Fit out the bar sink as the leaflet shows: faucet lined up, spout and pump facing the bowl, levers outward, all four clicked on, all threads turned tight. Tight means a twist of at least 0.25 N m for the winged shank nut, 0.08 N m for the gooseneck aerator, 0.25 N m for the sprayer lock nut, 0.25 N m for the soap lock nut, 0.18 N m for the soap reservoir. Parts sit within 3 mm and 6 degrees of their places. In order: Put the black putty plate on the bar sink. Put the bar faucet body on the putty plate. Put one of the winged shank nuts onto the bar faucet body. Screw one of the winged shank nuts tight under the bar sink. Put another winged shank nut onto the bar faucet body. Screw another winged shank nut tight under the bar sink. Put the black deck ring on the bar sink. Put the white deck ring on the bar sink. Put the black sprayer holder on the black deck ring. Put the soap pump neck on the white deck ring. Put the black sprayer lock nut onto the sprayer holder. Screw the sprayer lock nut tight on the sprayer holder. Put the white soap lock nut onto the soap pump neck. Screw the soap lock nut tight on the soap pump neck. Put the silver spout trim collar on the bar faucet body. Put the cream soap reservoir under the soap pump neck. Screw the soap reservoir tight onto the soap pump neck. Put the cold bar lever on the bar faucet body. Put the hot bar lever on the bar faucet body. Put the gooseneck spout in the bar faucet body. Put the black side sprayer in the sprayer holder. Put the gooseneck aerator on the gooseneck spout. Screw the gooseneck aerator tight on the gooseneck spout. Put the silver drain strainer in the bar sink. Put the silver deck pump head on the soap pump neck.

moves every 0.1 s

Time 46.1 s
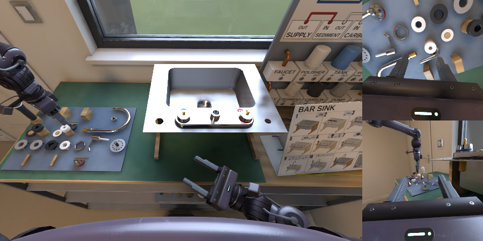C553 R508616291413481546547500588065e587604188 L376632346500600500413501550059e385540276 E500553

hold
B499503500
B495512499
B490525499
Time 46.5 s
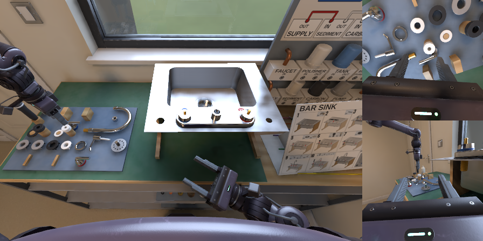C553 R507617290413481546547501588065e586604188 L375632346500600500413500550059e384540276 E500553

B485537499
B482545499
B481549498
B482548498
